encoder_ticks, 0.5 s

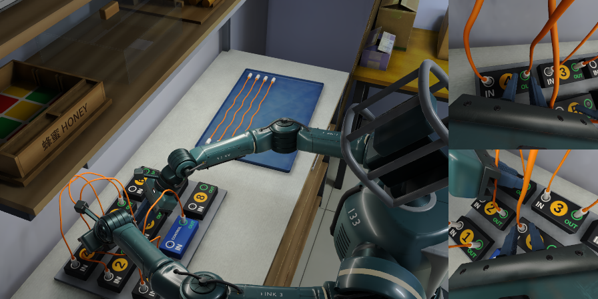R joints 83 6 -83 56 -99 52 0, 658 70 902, 42 48 -77, 76 -65 1, 24. L joints 91 23 -102 51 -88 42 10, 743 165 899, 60 -23 -77, -35 -94 1, 24. Torso joints 320. Base. Camera 121 759 1882, 29 -70 -65, -92 -38 0
2993,2119,1101,2683,916,2634,2044,24,3086,2307,890,2625,1043,2529,2166,24,320,0,0,2048

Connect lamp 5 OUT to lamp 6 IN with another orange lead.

3095,2121,1156,2633,991,2743,1986,24,3208,2391,895,2715,1091,2629,2155,24,320,0,0,2048
